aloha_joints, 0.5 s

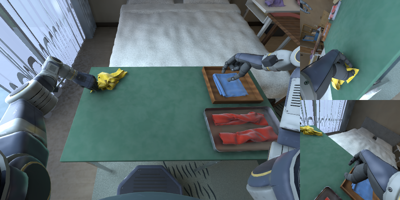R joints 64 49 -41 92 69 -90 -13, 482 -332 1044, 5 28 -96, 94 31 14, 16, tips 15 25 124, 15 69 126, 7 43 74, -10 40 66, -22 39 59. L joints 26 69 -77 0 113 -85 -144, 582 344 819, 29 -4 -96, 23 97 3, 1, tips 15 -35 125, 16 -60 126, 6 -43 75, -10 -40 66, -22 -40 59. Torso joints 608. Base. Head 0 57. Camera 72 0 1461, 56 0 -83, 0 -100 0
[0.460, 1.199, -1.348, -0.002, 1.978, -1.475, -2.518, 0.02, 0.015, -0.035, 0.125, 0.016, -0.060, 0.126, 0.006, -0.043, 0.075, -0.010, -0.040, 0.066, -0.022, -0.040, 0.059, 1.121, 0.863, -0.716, 1.601, 1.197, -1.570, -0.235, 0.17, 0.015, 0.025, 0.124, 0.015, 0.069, 0.126, 0.007, 0.043, 0.074, -0.010, 0.040, 0.066, -0.022, 0.039, 0.059, 0.608, 0.000, 0.000, 0.000, -0.001, 0.999]

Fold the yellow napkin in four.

[0.470, 1.196, -1.349, 0.000, 1.977, -1.471, -2.513, 0.00, 0.015, -0.045, 0.125, 0.017, -0.049, 0.125, 0.006, -0.043, 0.075, -0.011, -0.040, 0.066, -0.021, -0.039, 0.059, 1.121, 0.862, -0.716, 1.602, 1.197, -1.570, -0.235, 0.17, 0.015, 0.024, 0.124, 0.015, 0.068, 0.126, 0.006, 0.043, 0.074, -0.010, 0.041, 0.066, -0.021, 0.039, 0.059, 0.608, 0.000, 0.000, 0.000, -0.001, 0.998]
